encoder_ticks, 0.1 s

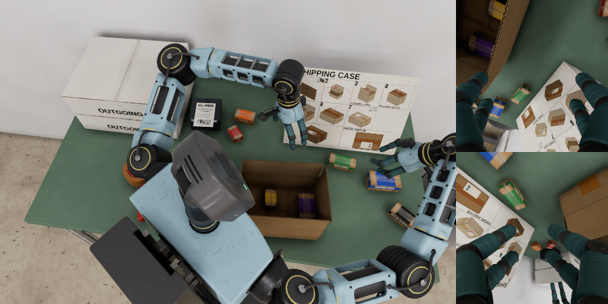R joints 75 37 -43 69 -87 105 31, 565 -201 245, -1 53 -85, -100 -1 0, 35, tips 19 -26 131, 19 26 131, -19 25 131, -19 -25 131. L joints 115 32 -92 101 -70 88 134, 450 58 267, 9 -12 -99, 43 90 -7, 101, tips 19 58 131, 19 -58 131, -19 -58 131, -19 58 131. Torso joints 610. Base. Camera -57 -200 1062, 35 37 -86, 70 -72 -2
2901,2468,1559,2833,1061,3243,2403,35,19,-26,131,19,26,131,-19,25,131,-19,-25,131,3352,2413,998,3193,1249,3052,3576,101,19,58,131,19,-58,131,-19,-58,131,-19,58,131,610,0,0,2048

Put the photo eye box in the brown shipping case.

2900,2468,1559,2833,1061,3242,2402,35,19,-25,132,19,26,131,-19,25,131,-19,-25,131,3359,2517,964,3167,1248,3093,3565,101,19,58,131,19,-58,131,-19,-58,131,-19,57,132,611,0,0,2048
